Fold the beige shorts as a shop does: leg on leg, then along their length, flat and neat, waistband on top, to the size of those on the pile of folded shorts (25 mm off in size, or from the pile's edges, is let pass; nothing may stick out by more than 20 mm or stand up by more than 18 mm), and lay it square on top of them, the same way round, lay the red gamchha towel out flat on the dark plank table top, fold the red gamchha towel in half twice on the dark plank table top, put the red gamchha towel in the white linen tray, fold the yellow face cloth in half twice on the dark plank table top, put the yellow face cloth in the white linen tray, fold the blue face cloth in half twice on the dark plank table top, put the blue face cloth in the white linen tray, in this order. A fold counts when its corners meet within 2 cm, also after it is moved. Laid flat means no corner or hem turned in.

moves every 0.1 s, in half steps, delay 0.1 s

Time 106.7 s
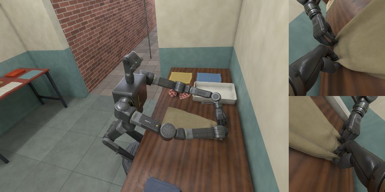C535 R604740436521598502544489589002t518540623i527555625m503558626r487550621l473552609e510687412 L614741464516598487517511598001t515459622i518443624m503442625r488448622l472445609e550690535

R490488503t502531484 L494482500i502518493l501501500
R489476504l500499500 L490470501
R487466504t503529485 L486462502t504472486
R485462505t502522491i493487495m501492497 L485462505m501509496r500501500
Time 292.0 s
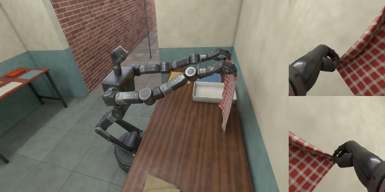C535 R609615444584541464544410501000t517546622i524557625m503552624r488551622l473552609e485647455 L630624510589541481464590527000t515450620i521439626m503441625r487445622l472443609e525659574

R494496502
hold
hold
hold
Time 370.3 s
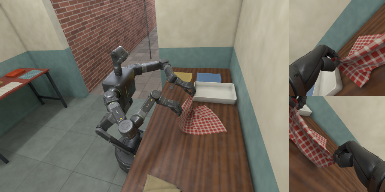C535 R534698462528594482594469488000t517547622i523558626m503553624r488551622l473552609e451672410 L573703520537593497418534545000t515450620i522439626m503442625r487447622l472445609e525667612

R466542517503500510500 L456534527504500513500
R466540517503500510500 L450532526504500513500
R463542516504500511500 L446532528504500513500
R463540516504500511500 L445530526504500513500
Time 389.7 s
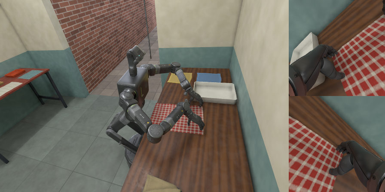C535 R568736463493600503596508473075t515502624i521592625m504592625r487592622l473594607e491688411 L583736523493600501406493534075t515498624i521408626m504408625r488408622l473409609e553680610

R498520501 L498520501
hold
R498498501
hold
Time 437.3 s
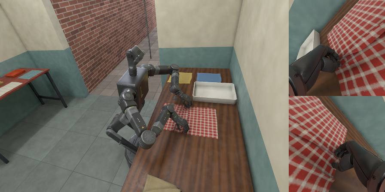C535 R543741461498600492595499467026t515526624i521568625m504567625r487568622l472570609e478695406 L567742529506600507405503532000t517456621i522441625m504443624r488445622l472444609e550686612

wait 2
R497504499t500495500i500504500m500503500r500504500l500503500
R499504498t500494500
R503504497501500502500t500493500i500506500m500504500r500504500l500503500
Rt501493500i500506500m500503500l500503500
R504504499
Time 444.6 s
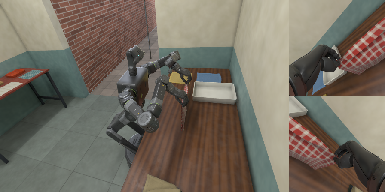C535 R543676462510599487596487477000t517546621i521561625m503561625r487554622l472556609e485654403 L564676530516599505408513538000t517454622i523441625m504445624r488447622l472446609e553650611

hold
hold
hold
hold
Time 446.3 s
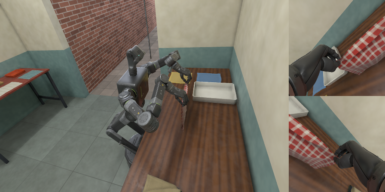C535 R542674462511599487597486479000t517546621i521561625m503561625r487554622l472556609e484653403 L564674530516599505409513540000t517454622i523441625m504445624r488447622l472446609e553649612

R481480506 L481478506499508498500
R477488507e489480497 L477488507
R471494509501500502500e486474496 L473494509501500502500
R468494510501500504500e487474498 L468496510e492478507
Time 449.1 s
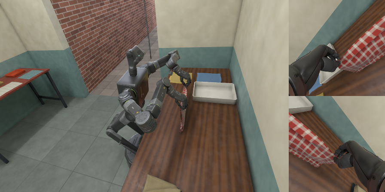C535 R542684462502599490598495480000t517546621i522560625m503560625r487554622l472556609e482652402 L564684530507600506409504540000t517454622i523441625m504445624r488447622l472446609e552649614

R534524489 L532524490
R532526490501500502500 L532526490501500502500
R530528490 L532528490
R530528490e504512501 L530528490501500502500
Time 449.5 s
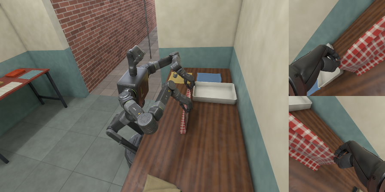C535 R549689460500599490598498480000t517546621i522560625m503560625r487554622l472556609e484655402 L571689528506600507409502540000t517454622i523441625m504445624r488447622l472446609e553653613

R532528490501500502500e504508501 L530528490
R530528490 L530528490501500502500
R530528490 L530528490
R529530491501500502500 L530530490
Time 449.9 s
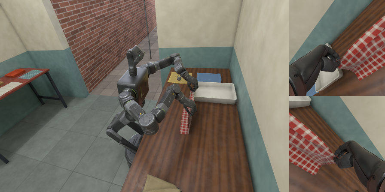C535 R555695458499600490598499480000t517546621i522560625m503560625r487554622l472556609e485657403 L577695525504600508409501541000t517454622i523441625m504445624r488447622l472446609e554656611

R527526491 L527528491500500500500e504508492
R521522493 L521522493
R511512496 L511512496
R504504499 L504502499498500501500
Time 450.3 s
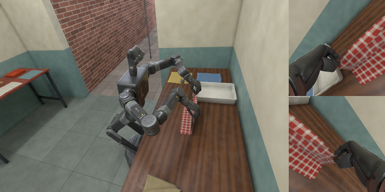C535 R560701456498600491598500480000t517545621i522560625m503560625r487554622l472556609e487660404 L582701524504600508409500541000t517454622i523441625m504445623r488447622l472446609e555658610

hold
hold
hold
hold
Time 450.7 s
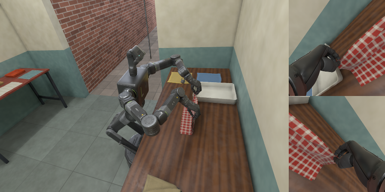C535 R561701456498600491598500480000t517545621i522560625m503560625r487554622l472556609e487661404 L583701524503600507409500541000t517454622i523441625m504445623r488447622l472446609e555659610

hold
hold
hold
hold
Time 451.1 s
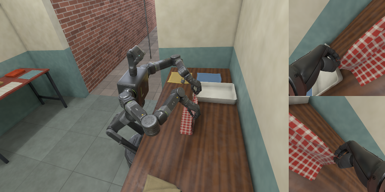C535 R561701456498600491598500480000t517545621i522560625m503560625r487554622l472556609e487661404 L583701524503600507409500541000t517454622i523441625m504445623r488447622l472446609e555659610

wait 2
R504504499 L504504499
R511510496503502501500 L510512497503498501500
R521520493503502503500 L519522494
R529526491501502504500 L527526491501498502500
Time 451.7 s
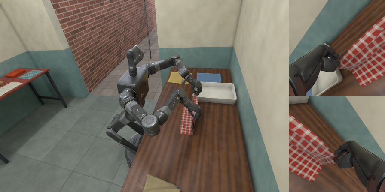C535 R562703455498600492598501479000t517545621i522560625m503560625r487554622l472556609e487662404 L584703523503600508408499540000t517454622i523441625m504445623r488447622l472446609e555659609

R532530490501502504500 L529528491501498502500
R532530490501504504500 L529530491501498502500
R532528490 L529530491501498502500
R532528490501502504500 L529530491501498502500
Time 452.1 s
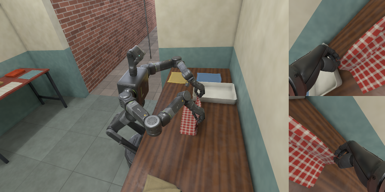C535 R569709453494600493597504477000t517545621i522560625m503560625r487554622l472556609e490664406 L590709521501600509408497539000t517454622i523441625m504445623r488447622l472446609e556662606

R532530490 L529528491501498502500
R532530488501502504500 L529528491501498502500
R532528490501502504500e517508513 L528528489501498502500
R532528490501502504500e518506515 L528530489
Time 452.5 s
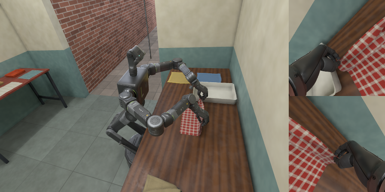C535 R576715451491599494597507476000t517545621i522560625m503560625r487554622l472556609e494667409 L596715519499600510407495537000t517454622i523441625m504445623r488447622l472446609e557665603

R532528490501500504500 L529530491501500502500
R530530488501500504500 L529530491
R530530490501500504500 L529530491501500502500
R532530490501500504500 L529528491501500502500
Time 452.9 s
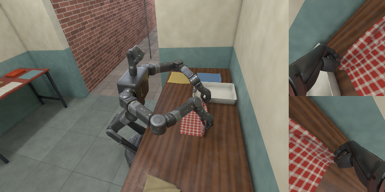C535 R582721449488599495596510476000t517545621i522560625m503560625r487554622l472556609e497669412 L602722517497599510407494537000t517454622i523441625m504445623r488447622l472446609e558668599

R532530490502500506500 L529528491501500502500
R532530488502500506500 L529530491501500502500
R532528490 L530530488501500502500
R532528490501500502500 L530528490e505508471
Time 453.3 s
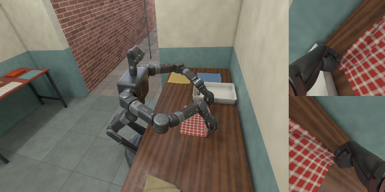C535 R589728446484599496596514476000t517545621i522560625m503560625r487554622l472556609e502672416 L608728515495599511408492537000t517454622i523441625m504445623r488447622l472446609e559671594

R532528490501500502500 L529528491
R530528490 L529528491500500500500
R530528490 L529530491
R530528488 L527528491
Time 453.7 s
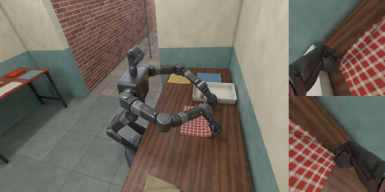C535 R595734444483598497596516476000t517545621i522560625m503560625r487554622l472556609e506675421 L614734513494599511408491537000t517454622i523441625m504445623r488447622l472446609e559673589

R527524491 L523524493
R519514494 L517516494
R508506498 L508508498
hold
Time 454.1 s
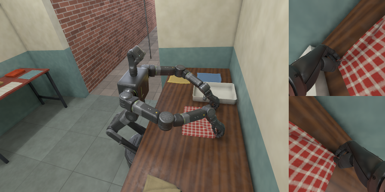C535 R600739443483598496596516476000t517545621i522560625m503560625r487554622l472556609e509678426 L619739512494599511408491537000t517454622i523441625m504445623r488447622l472446609e559676584

L498498501
hold
hold
R504498499501500504500 L500498500501500502500
R506498498502500508500 L502498499502500506500
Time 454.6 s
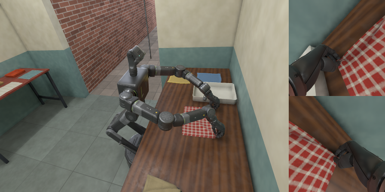C535 R600739442483599496596516476000t517545621i522560625m503560625r487554622l472556609e509678426 L619739512495599511408491537000t517454622i523441625m504445623r488447622l472446609e559677584

R508498499503500510500 L506498498502500508500
R508498498503500510500 L506498498502500508500
R508498498503500510500 L504498499502500508500
R506498498503500510500 L504498499502500508500
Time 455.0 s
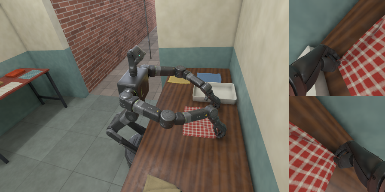C535 R602739442477597498595522476000t517545621i522560625m503560625r487554622l472556609e513678431 L620739511490599513408486537000t517454622i523441625m504445623r488447622l472446609e559677581

R504498499 Lt502475486
Rm501489496 L500498500
hold
hold
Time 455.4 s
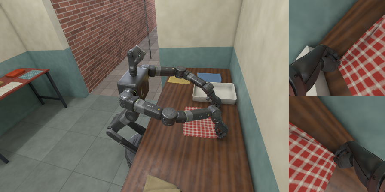C535 R603739442473596500594526477000t517545621i522560625m503560625r487554622l472556609e515677435 L621739511487598514409482537000t517454622i523441625m504445623r488447622l472446609e559676578

Rm501489495
Rt501521490i498483494m501490496 Lt501481491i497515495m501505499
R496498501499500498500t501518491i498485494m501491496 L498500501499500498500t500487494i497512496m501503499
R496498499499500496500t501516493i499486495m500492497 L498500501499500496500t500489495i498511496m500502499l500499500
R496500499498500494500t500506498i500491497m500495498r500502500l500502500 L498498501499500496500t499497499i499507498m500499500r500497500l500496500
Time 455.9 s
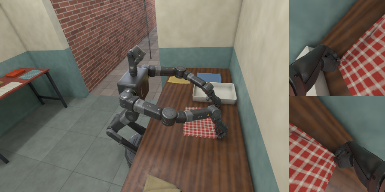C535 R603739442474597499594525477000t517545622i520560625m504559626r487554622l472556609e515677435 L620740511487598513409483537000t517454622i521441626m504445624r488447622l472446609e559677578

R497500499498500492500t499491502i501500499m500502499r500508500l500507500e492496488 L500498500498500494500t498509502i500500499m500495501r500492500l500493500
R498498501497500490500t498486502i500503500m500503499r500508500l501507500 L501498502498500492500t498514502i500496500m500493501r500492500
R498496501496500487500t498486502m500504499r500507500l500507500 L503498501498500492500t499513502i500496500r500494500l500494500
R498498501496500487500t499489501i500506500m500505500r500506500l500507500 L504496499498500492500t500511501i500493501m500493501r500493500l500492500
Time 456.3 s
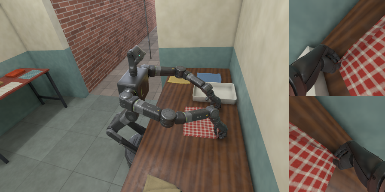C535 R603739441479598498595520476012t515535624i521561625m504562625r487562622l473563609e513677432 L621740511492599512408488537010t515465624i521439625m504439625r488440622l472439609e559677580

R501498497495500485500i500504500m500504500 L508496498497500490500t500505500i500497500m500496500r500495500l501494500
R508496498494500483500t500495500i500506500m500505500r500505500l500506500 L511496496497500490500t500506500i500494500m500494500r500493500l501493500
R508492498494500483500t500496500m500504500r500504500 L511492496497500490500t500503500i500497500m500497500r500497500l500497500
R504488501495500485500t500494500i500506500m500506500r500506500l500506500 L505486496497500490500t500506500i500493500m500494500r500494500l500494500
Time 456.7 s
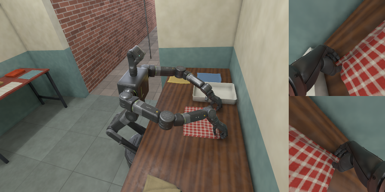C535 R605739441490599494597508476027t515526624i521568625m504567625r487568622l472570609e510677428 L623740510497599510407493537025t515473624i521433626m504433625r488432622l473430609e559677581

R497476499496500489500l500504500 L502474499498500492500t500503500i500497500m500497500r500497500l500497500
R494460500498500492500t500494500i500506500m500506500r500506500l500506500 L499460503498500492500t500507500i500493500m500493500r500493500l500493500
R492450501l500504500 L497452505t500504500i500497500m500497500r500497500l500497500e502474514
R490452501499500498500t500495500i500505500m500505500r500505500l500505500 L496454506t500507500i500494500m500494500r500494500l500494500
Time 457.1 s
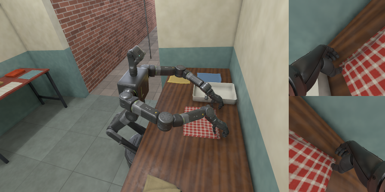C535 R605734441497600492597501476040t515520624i521574625m504574625r487575622l472577609e508676424 L624734510503600509407499537038t515479624i521426626m504426625r488426622l472424610e560676582

R486460502499498498500t500496500i500504500m500504500r500504500 L496460506t500503500i500497500m500497500r500497500l500497500
R485468501499496498500t501496500i500504500m500504500r500504500l500504500 L494468508500502500500t500505500i500495500m500495500r500495500l500495500
R483472499500492500500t501496500i500504500m500504500r500504500l500504500 L492472509499508498500
R479474500500490500500 L489472510499512498500t501504500i500496500m500496500r500496500l500496500
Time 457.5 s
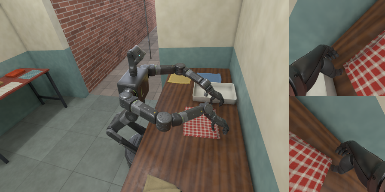C535 R603727441498600491597500477050t515515624i521579625m504579625r487580622l472582609e506673421 L624727511503600508408500538048t514485624i521421626m504421625r488421622l472419610e560672585

R477474501500486500500t500497500i500502500m500502500r500502500l500502500 L485474511500514500500t501504500m500497500r500497500l500497500
R475476502500484500500 L483476512498516501500
R473478500500480500500t500498500i500502500m500502500r500502500l500502500 L482478514498518501500i499498500m500498500r500498500l500498500
R471480501500478500500l500501500e475488474 L480480515500522500500t500501500
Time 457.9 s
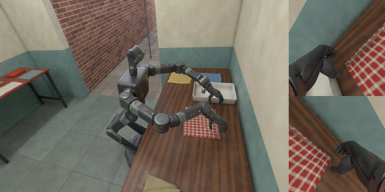C535 R599723441499600491599500487056t515512624i521582625m504582625r487582622l472585609e503671417 L621723513505600507412501548055t515489624i521418626m504418625r488417622l472415610e560670590

R466484500501476502500t500498500r500502500l500501500e472488473 L476484518501524502500t500501500i500498500r500498500
R464486499501474502500 L475488519500526500500m500499500r500499500
R466492500500474500500 L476490518500526500500
R473494500502478499500 L479494513500522500500
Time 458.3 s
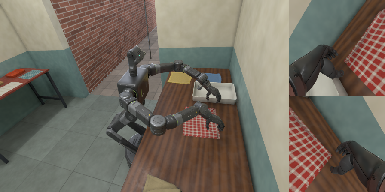C535 R593720441500600491600500504059t515510624i521583625m504583625r487584622l472586609e497669411 L617720516506600507421500561058t515490624i521416626m504416625r487416622l472414610e558669598

R482498502502486499500 L486496509500514500500
L493498504
R496498501500498500500 L496498501
hold
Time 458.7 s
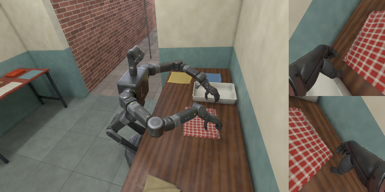C535 R590720441501600492599500512059t515510624i521583625m504583625r487584622l472586609e493670408 L615720518506600506427500568058t515490624i521416626m504416625r487416622l472414610e557669602

hold
R499496503500496500500 L490498503500504500500
R499498504498492501500 L483498506501508502500
R500498506498486501500 L473498507501512502500e495494516
R501498510498480501500 L465498507500516500500
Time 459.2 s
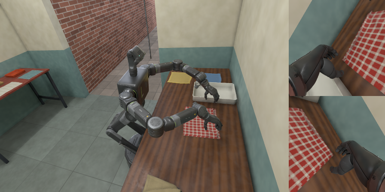C535 R590720441501600491599500515059t515510624i521583625m504583625r487584622l472586609e493670408 L613720518506600506428500570058t515490624i521416626m504416625r487416622l472414610e557669603

R502498512497478499500 L459498505500520500500
R502500514497478499500 L459500503500520500500
R504500513497478499500 L460500500499518503500
R505500515498478501500 L462500500499518503500
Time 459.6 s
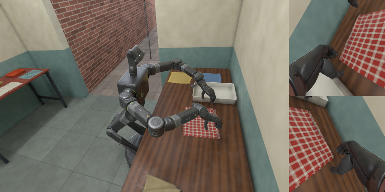C535 R590720443503599490596500528059t515510624i521583625m504583625r487584622l472586609e494670409 L606720519507600506437500578058t515490624i521416626m504416625r487416622l472414610e556669607

R505500515500478500500 L461500498501520502500
R503500516499478498500i500501500m500501500 L461500496500520500500t500501500l500499500
R503500516499478498500 L460500494500520500500
R504500520497478499500 L460500492498520501500
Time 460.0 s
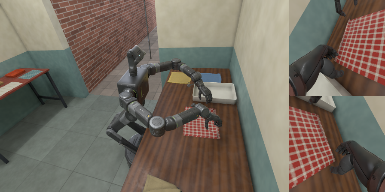C535 R592720446505599490590500543059t515510624i521584625m504584625r487584622l472586609e496671410 L599720519506600505448499585058t515490624i521416626m504416625r487416622l472413610e554670610

R505500522497478499500 L461500491498520501500
R507502521497478499500 L463502491501518502500
R507502521500478500500 L463502491501520502500
R507502521500478500500 L462502487500520500500
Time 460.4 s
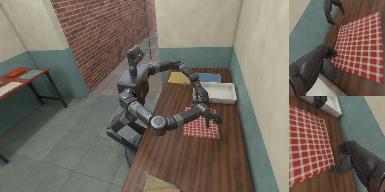C535 R593721449507599489583500556060t515509624i521584625m504584625r487584622l472586609e498673413 L592721517507600503460500591059t515490624i521416626m504416625r487416622l472413610e554670612

R507500521499478498500 L463502489500520500500e500498500
R506502523499478498500 L462502487500520500500e501498497
R506502523499478498500 L464502486498520501500e501498497
R507504523499478498500 L463504485498520501500e502506493
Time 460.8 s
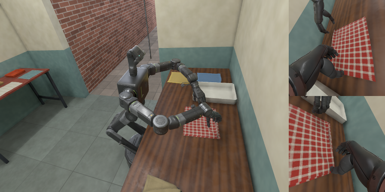C535 R595722454509599490573500568060t515509624i521584625m504584625r487584622l472586609e501674416 L585722515507600503473499596059t515490624i521416626m504416625r487416622l472413610e554670612

R509504527499478498500 L462504481500522500500
R510504530499476498500 L458504476500524500500
R512506536499472498500 L457506470498526501500
R515506539499472498500 L455508466498528501500
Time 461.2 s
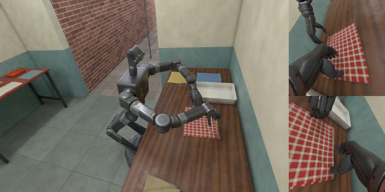C535 R597723459512599491562500579060t515509624i521584625m504584625r487584622l472586609e505676420 L578723511507600501487500599059t515490624i521416626m504416625r487416622l472413610e554671610

R516510543499472498500 L454510462500528500500
R516510543499472498500 L453510459500528500500
R514514544499472498500 L455512460498526501500
R514514542499474498500 L458514461498524501500
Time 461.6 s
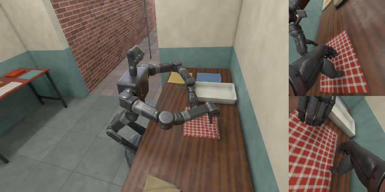C535 R601725467514599493545500589060t515509624i521584625m504584625r487584622l472586609e511678429 L569725503507600499506500600059t515490624i521416626m504416625r487416622l472413610e556674604

R512516538499478498500 L463516464498522501500
R513516534499482498500 L468518466500518500500e507510464
R509520527499486498500 L474522473500514500500e505510469
R507524521499490498500 L480524477500510500500e503512476
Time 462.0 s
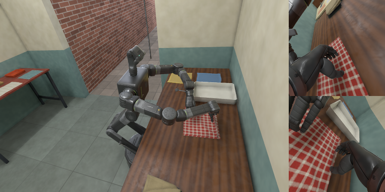C535 R604729475516599495531500595060t515509624i521584625m504584625r487584622l472586609e516679438 L562729496506600497521501598059t515490624i521416626m504416625r487416622l472413610e557677597

R502532514 L487534485e499520484
R501542510 L492542490e498522488
R499542504 L496542495
R499534503 L497534497
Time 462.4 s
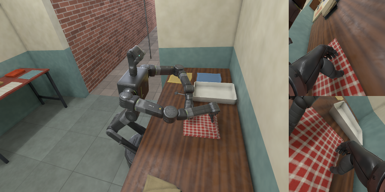C535 R605735478517599496526500597060t515509624i521584625m504584625r487584622l472586609e518682444 L559735492506600497526501597059t515490624i521416626m504416625r487416622l472413610e558680593

R498518501 L500520500
hold
Rm500500501
hold
